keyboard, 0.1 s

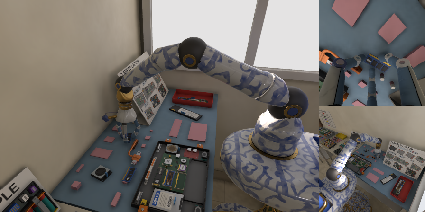R -147 584 733, -1 99 -12, 6 12 99, 36, tips 0 -26 147, 23 13 147, -23 13 146. Base. Camera 1401, 0 50 87, 100 0 0

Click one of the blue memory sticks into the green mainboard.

> r6
